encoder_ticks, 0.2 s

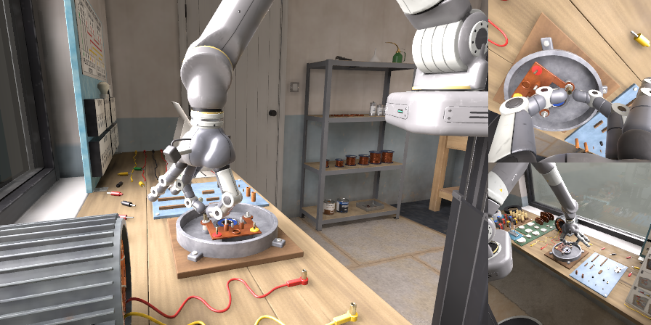R joints -38 45 -10 104 0 35 36, 544 260 54, 5 -2 -100, 93 -37 5, 8, tips 0 -17 158, 30 125 157, 0 15 160, -30 123 158. Torso joints 902. Base. Camera 339 792 286, 23 -95 -22, -97 -23 0
1621,2564,1934,3226,2049,2445,2454,8,0,-17,158,30,125,157,0,15,160,-30,123,158,902,0,0,2048

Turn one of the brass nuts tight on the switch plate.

1700,2554,2024,3236,1954,2420,2207,9,0,-16,158,30,125,157,0,15,160,-30,125,156,901,0,0,2048
